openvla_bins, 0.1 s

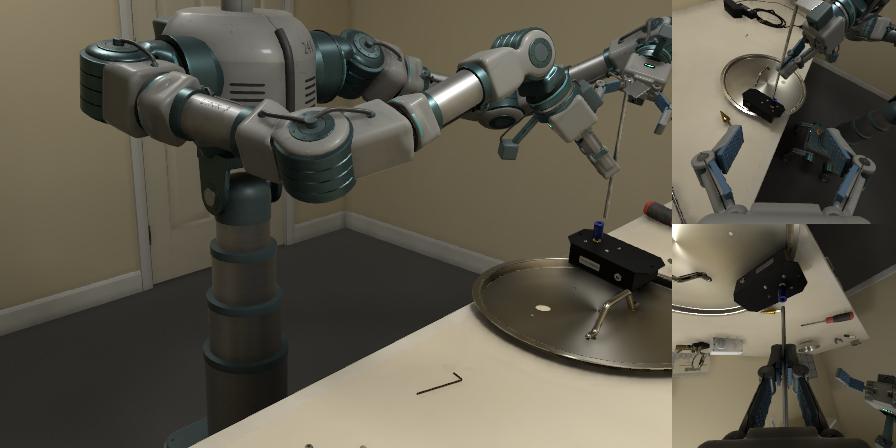R 393 -86 993, 67 63 39, -8 -46 89, 4. L 478 -175 1122, -50 72 -48, -87 -39 31, 96. Base. Camera 414, 2 -94 -33

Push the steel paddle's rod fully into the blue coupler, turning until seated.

126 129 128 128 128 128 1 128 128 128 128 128 128 255 128 128 128
